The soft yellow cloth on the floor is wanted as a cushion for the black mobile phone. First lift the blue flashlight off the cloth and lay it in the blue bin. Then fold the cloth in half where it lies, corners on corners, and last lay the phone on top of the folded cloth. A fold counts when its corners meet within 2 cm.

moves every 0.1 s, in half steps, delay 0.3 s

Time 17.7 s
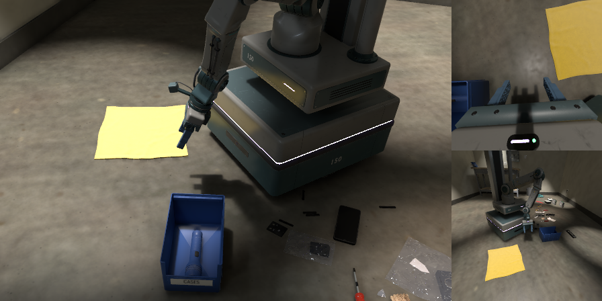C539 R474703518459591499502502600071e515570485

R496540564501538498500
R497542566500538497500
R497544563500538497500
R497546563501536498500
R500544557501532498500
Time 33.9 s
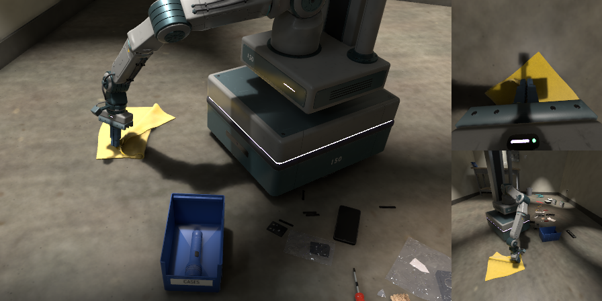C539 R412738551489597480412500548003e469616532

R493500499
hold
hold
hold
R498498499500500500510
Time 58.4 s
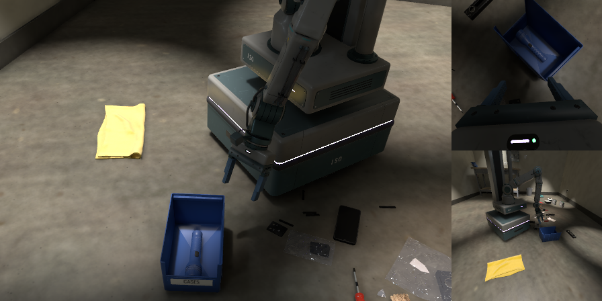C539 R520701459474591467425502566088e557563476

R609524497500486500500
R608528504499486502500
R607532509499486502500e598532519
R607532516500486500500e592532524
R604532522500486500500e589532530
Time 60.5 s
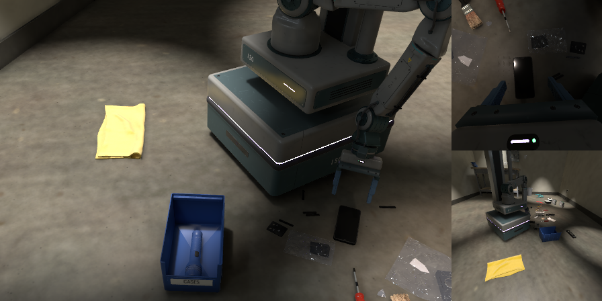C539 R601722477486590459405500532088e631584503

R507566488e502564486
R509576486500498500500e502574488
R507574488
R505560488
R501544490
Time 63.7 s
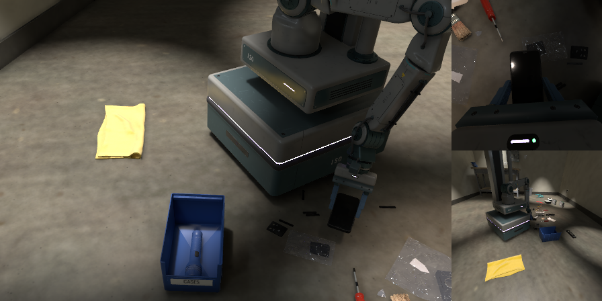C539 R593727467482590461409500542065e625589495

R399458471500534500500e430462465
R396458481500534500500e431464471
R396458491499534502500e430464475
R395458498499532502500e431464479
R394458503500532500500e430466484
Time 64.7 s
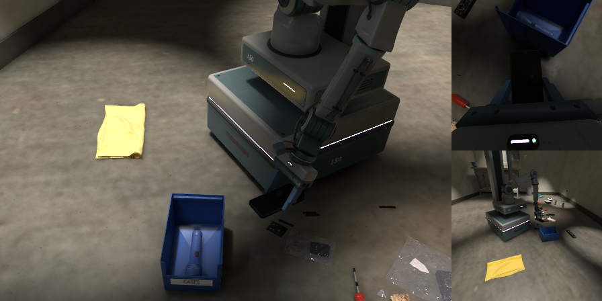C539 R540705457463590478450500587065e588569479

R394494539499534502500e421498489
R395498545500534500500
R397500549500534500500
R400498555500536500500
R405498558500534500500
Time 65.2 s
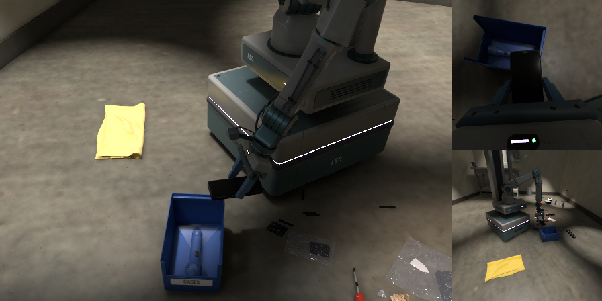C539 R512701464457590490479500598065e568566475

R406498563500534500500
R408500567502534501500
R410500571502534501500
R413500573500532500500
R416502573500532500500
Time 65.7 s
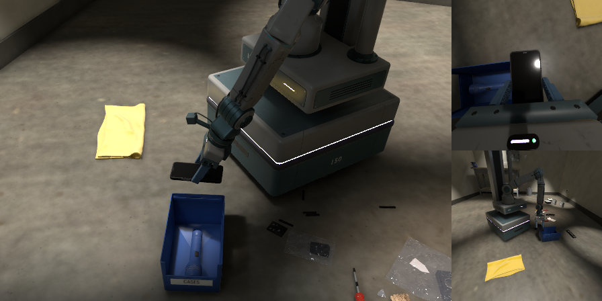C539 R486701479457590504510500599065e545567475

R419508576500532500500
R423516577500530500500
R427524582499530502500
R431528583499530502500
R434532586500528500500
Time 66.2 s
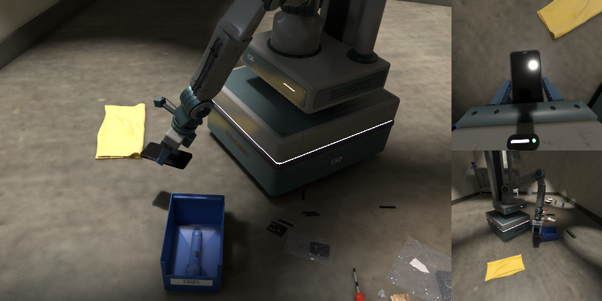C539 R463702498460590517539500592065e524571480

R435532584500528500500
R437534585502528501500
R437532585502528501500
R441532589500528500500e437550544
R446530593499526502500e442544548
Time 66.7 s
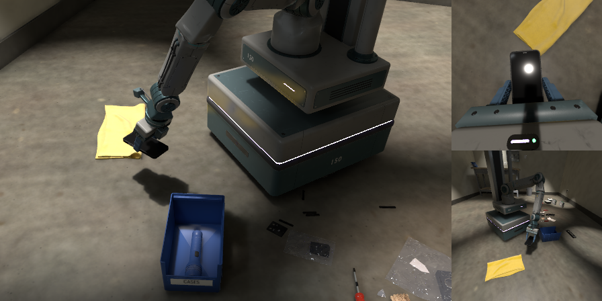C539 R444710520466590527562500578065e503580489

R452530595499524502500e442544554
R453528597500524500500e444544558
R454526599500524500500
R458528600500526500500
R458528600500526500500
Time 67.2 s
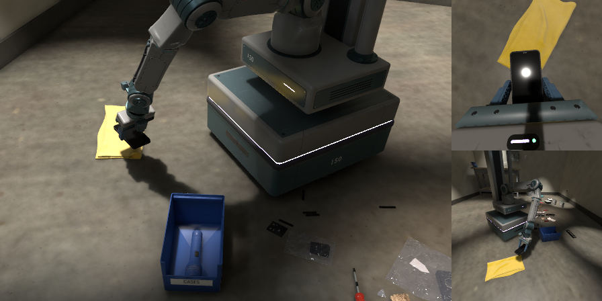C539 R429719544474590534579500561065e487592501

R458528598502524501500
R462524586502520501500
R470520574500518500500
R476514553499514502500
R485508534e492528519
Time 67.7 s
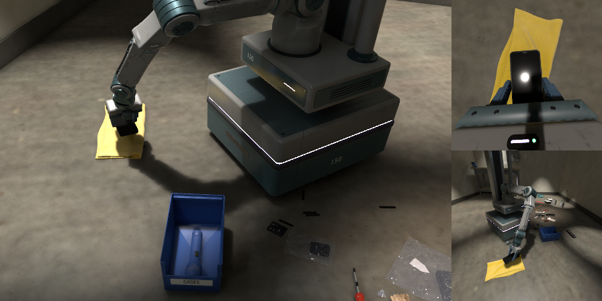C539 R418726570483590539591500541065e474605518

R493502515502504501500e498514506
Re499504502
hold
hold
R500510500
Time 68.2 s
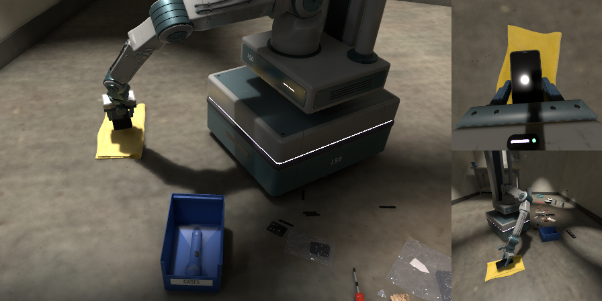C539 R412730583487590541595500531065e471613526

R500522500
R500538500
R500546500
R500548500
R500540500e505542507
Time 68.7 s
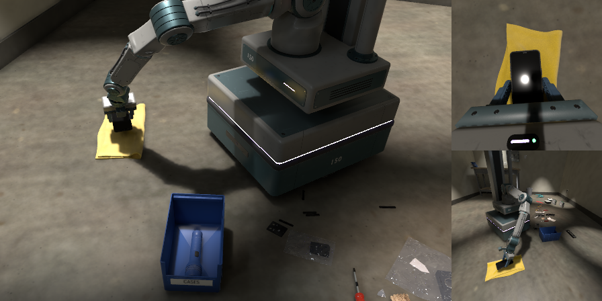C539 R412733583487590541595500531065e471615527

R500526500e505528504
R500514500e503514503
Re500504503
hold
hold
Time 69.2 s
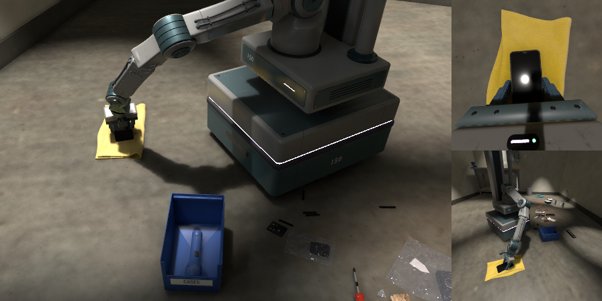C539 R412743583487590542595500531065e472626529

R500502500500498500518
R500500500
R501490498
R503474497
R502454491
R503434487e498442475
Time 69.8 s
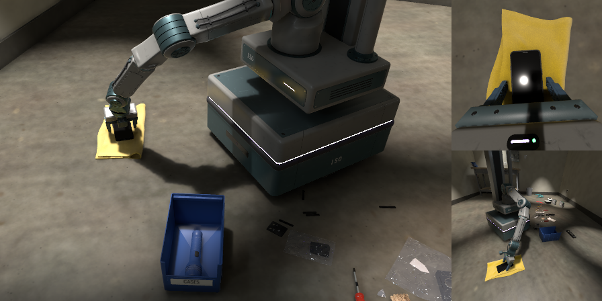C539 R412743583486590541595500532083e472625529

R504414480e504420467
R508402475e508410465
R509396471e515408463
R510402469e521412465
R507412472e524424468
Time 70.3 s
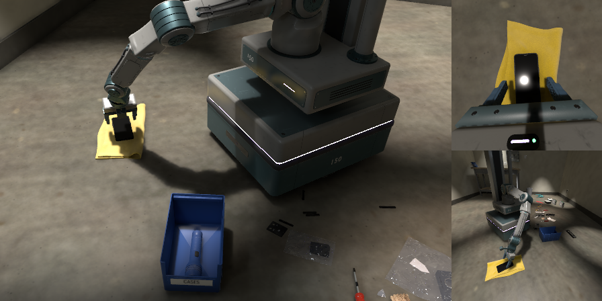C539 R413730580486590541595500532083e471612524

R508426478e520442475
R506446484e517456483
R503466490e510474491
R501484496e505490494
Re503498497
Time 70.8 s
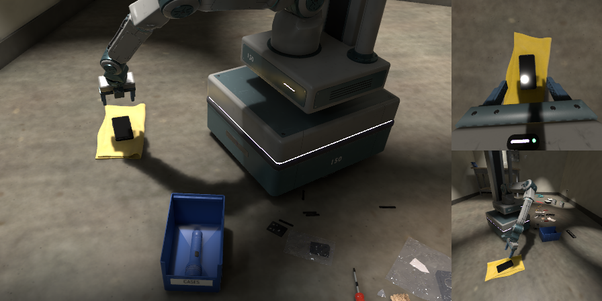C539 R415705573486590541595500532083e476591516

hold
hold
hold
hold
hold
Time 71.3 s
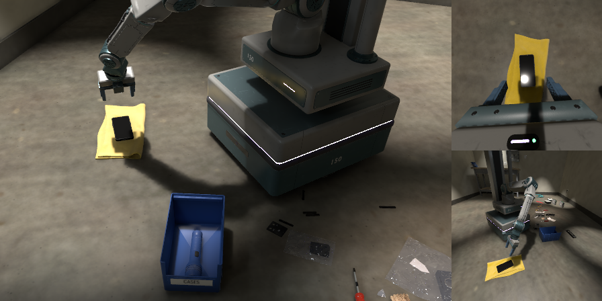C539 R416701572486590541595500532083e478587514

hold
hold
hold
hold
hold
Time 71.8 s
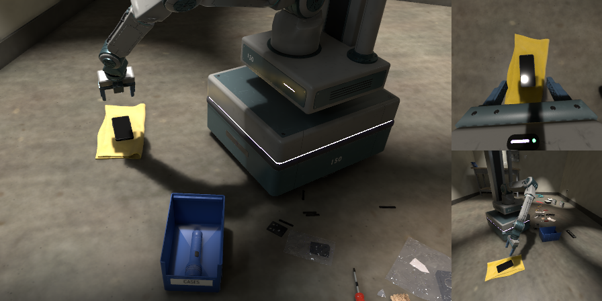C539 R416701572486590541595500532083e478587514

hold
hold
hold
hold
hold
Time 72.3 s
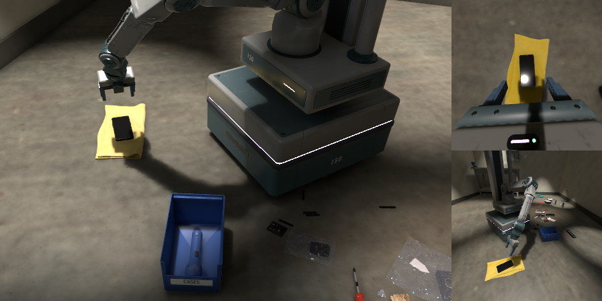C539 R416701572486590541595500532083e478587514

done
